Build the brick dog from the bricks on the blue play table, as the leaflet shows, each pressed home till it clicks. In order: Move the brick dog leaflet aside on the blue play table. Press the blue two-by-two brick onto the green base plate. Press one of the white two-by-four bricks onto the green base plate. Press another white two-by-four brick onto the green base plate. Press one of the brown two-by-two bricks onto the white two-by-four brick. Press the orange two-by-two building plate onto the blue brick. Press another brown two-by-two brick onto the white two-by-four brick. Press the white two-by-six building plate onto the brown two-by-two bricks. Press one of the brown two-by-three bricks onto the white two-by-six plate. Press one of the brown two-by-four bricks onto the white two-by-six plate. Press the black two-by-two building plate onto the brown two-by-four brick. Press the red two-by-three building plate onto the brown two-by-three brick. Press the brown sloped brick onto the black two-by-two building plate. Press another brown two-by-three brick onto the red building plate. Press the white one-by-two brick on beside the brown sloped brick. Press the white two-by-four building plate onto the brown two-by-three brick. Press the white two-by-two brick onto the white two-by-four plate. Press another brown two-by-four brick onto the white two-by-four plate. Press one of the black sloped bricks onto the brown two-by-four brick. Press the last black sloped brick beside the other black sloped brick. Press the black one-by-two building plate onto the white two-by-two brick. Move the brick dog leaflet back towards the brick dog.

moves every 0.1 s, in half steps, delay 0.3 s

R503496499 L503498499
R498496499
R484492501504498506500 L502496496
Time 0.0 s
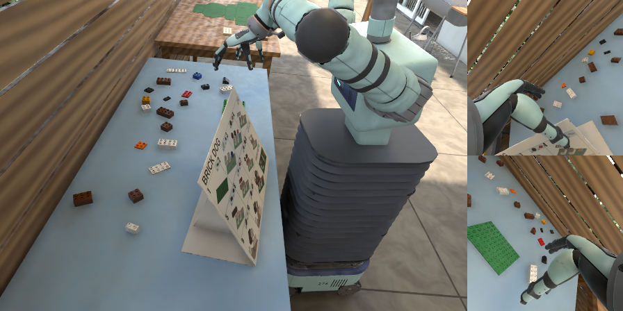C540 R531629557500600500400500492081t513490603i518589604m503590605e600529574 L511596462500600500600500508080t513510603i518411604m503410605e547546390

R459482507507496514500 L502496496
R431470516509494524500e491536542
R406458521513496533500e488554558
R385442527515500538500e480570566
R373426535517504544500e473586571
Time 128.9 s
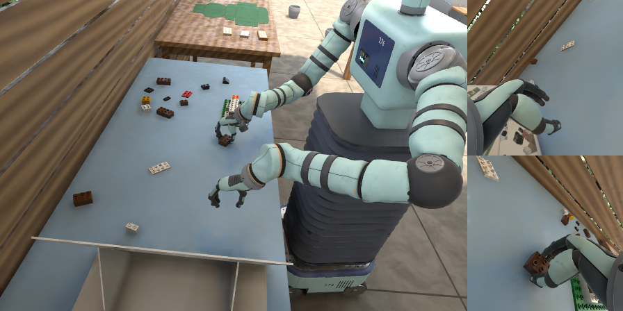C540 R510674477500600500413500550030t513517605i517560605m504560605e580636521 L512656384500600500600500490041t512488604i518434605m503434606e592585342

R502488501t501520494i500488496m500495498
R503474504t502527491i500484495m501492497
R505456513t502525492
R505444527500496500500t503525492i499483495m500490497e502502514
R509444551500488500500e503504546
R513450575500482500500e505504573
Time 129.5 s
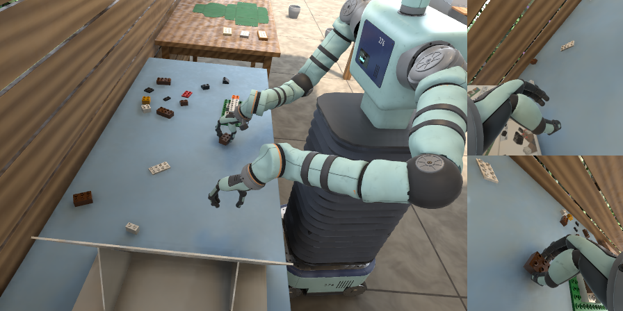C540 R510670477500600500413500550026t513520604i518558605m504559605e581636521 L512656384500600500600500490041t512488604i518434605m503434606e592585342

R514460587500478500500e511500589
R514468591500476500500e515494594
R516472592501476498500e521488596
R515474594501476498500e524480598
R515476594500476500500e527472601
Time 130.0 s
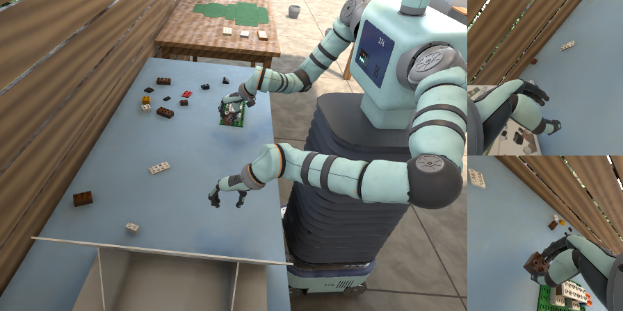C540 R512657495500600499407500536026t513519604i518557605m503558605e584636541 L512656384500600500600500490041t512488604i518434605m503434606e592585342

R515482594500476500500
R516492587500480500500
R514502578500486500500 L502496501
R509520555500492500500
R505532531501496498500
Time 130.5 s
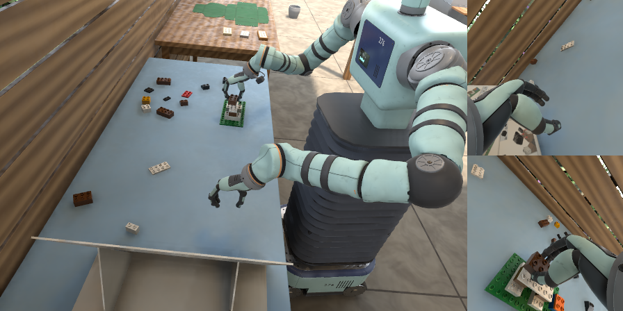C540 R516652520500600500401500514026t513519604i518557605m503558605e592629568 L512656384500600500600500490041t512488604i518434605m503434606e592585342

R505528513
R503518504
hold
R502500501
hold
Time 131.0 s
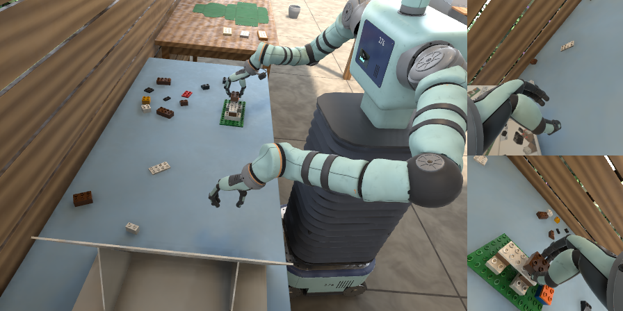C540 R517658530501600500400501508026t513519604i518557605m503558605e598626574 L512656384500600500600500490041t512488604i518434605m503434606e592585342

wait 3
R501500498499498502500
hold
R502502501
R502504501
R503504499t501526491m501492497
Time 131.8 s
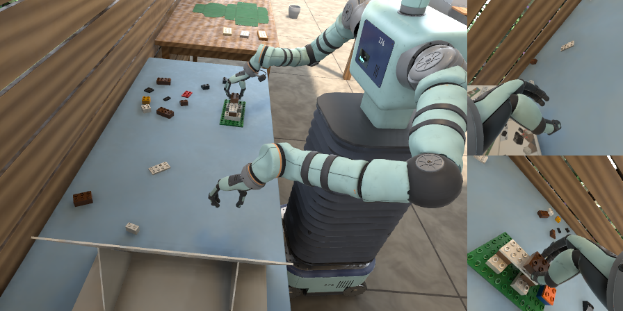C540 R517659530500600500400500508026t513519604i518557605m503558605e599626574 L512656384500600500600500490041t512488604i518434605m503434606e592585342

R503502499
hold
hold
R502504501t502528490i499481494m500490497
R502510501i499481493
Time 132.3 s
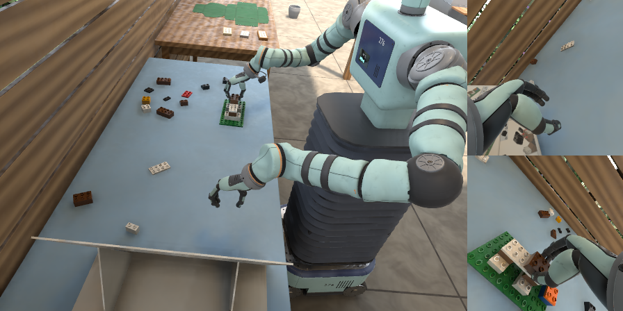C540 R517660530500600500400500508026t513519604i518558605m504558605e599627574 L512656384500600500600500490041t512488604i518434605m503434606e592585342

R502514501t502529489
R502518501
R502520501
R502520501
R502522501
hold
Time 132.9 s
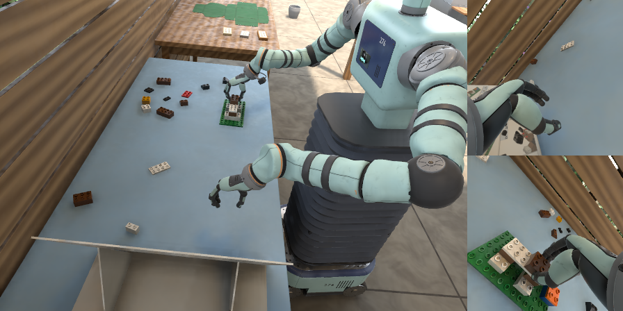C540 R517661530499600500400499508026t512519604i516557605m503557605e599627574 L512656384500600500600500490041t512488604i518434605m503434606e592585342

hold
R504510502
R504500502t502523493i501486496m500493498
R504500502t501508499i500495499m500497499
Rt500499500i499500500m500500499
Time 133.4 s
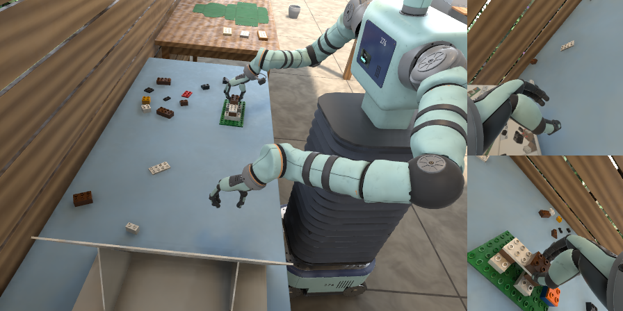C540 R517661530499600500400499508026t512519604i516557605m503558605e599627574 L512656384500600500600500490041t512488604i518434605m503434606e592585342

R504500502500498500500t500499500i499501500m500501500
Rt500498500i500502500m500502500
R502500501t500498500i500502500m500502500
Rt500495500i500506500m500506500
Rt500495500i501507500m500506500
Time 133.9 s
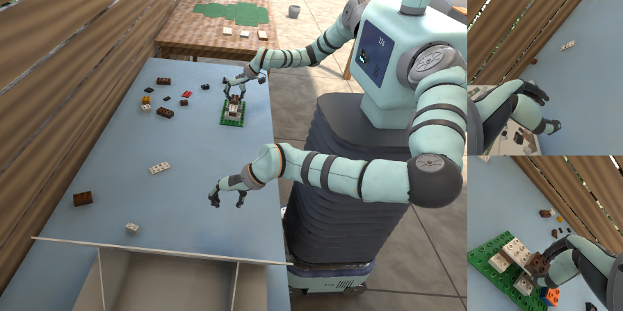C540 R517661530500600500400500507030t513517604i516559605m503559605e599627574 L512656384500600500600500490041t512488604i518434605m503434606e592585342

Ri501505500
Rt500499500
R502496501i501500500
R502486501i501500500
R500472500
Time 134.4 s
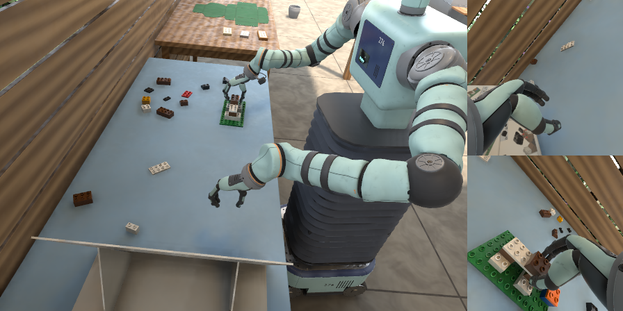C540 R517662530500600500400500507042t512512604i517566605m503566605e599627574 L512655384500600500600500490041t512488604i518434605m503434606e592585342

R492458503500498500500
R481454507500494500500t500498500i500502500m500503500
R464468511500484500500
R448486515500472500500i500502500
R443500517500466500500
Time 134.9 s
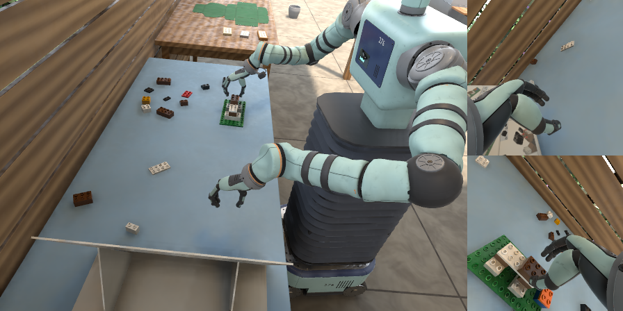C540 R515654530500600500400500505042t512512604i518566605m503566605e596625575 L512655384500600500600500490041t512488604i518434605m503434606e592585342

R443508517500464500500
R443512517499464502500
R443516517499462502500
R443516517499462502500
R443518517499464502500
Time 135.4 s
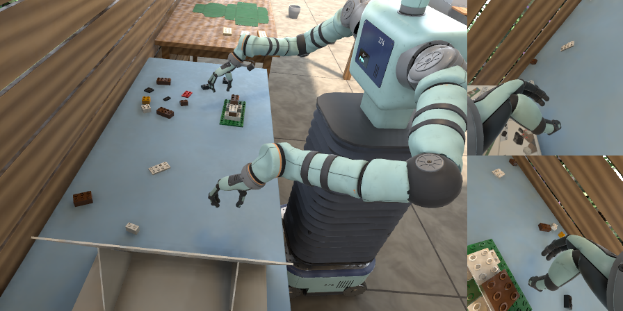C540 R499655534501600500403501474045t512511604i518568605m503569605e585617578 L512656385500600500600500490041t512488604i518434605m503434606e592585342

R446518516499464502500
R447518514500466500500
R451516514500472500500
R456512512501478503500
R469510510501488503500
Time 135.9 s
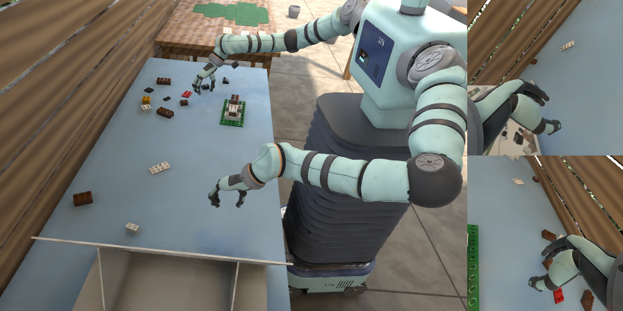C540 R483660539501600500418501443045t512510604i518568605m503569605e572612572 L512655385500600500600500490041t512488604i518434605m503434606e592585342

R482506505
R492500503
hold
hold
hold
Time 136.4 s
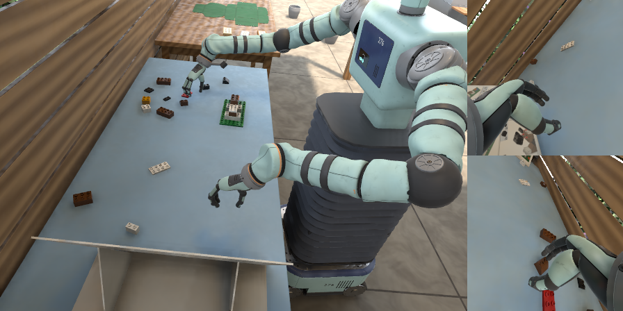C540 R475663541500600500424500435045t512510604i518568605m503569605e563610564 L512656384500600500600500490041t512488604i518434605m503434606e592585342

B500497504
B501488516
B502475532
B504463546
B505454557
B506448565
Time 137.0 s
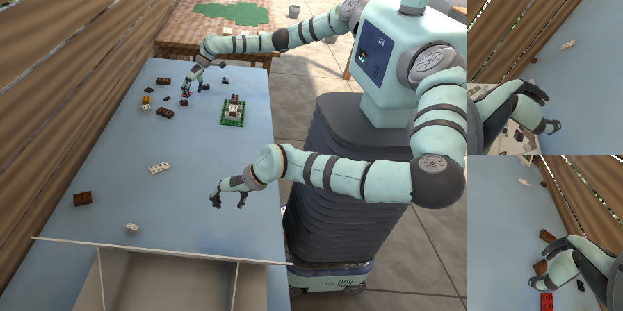C540 R473663538500600501427500432045t512510604i518568605m503569605e558610566 L515656383500600501600500494041t512488604i518434605m503434606e598585345

B506446567
B506449565
B505455558
B504463546
B502475531
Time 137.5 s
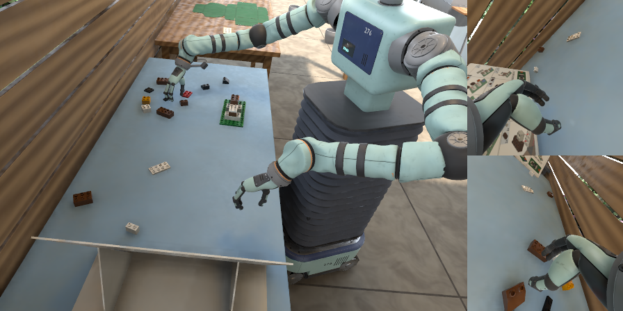C540 R454664526500600500444500417045t512510604i518568605m503569605e530610572 L530655385500600500599500517041t512488604i518434605m503434606e621585367

B501488515
hold
hold
hold
hold
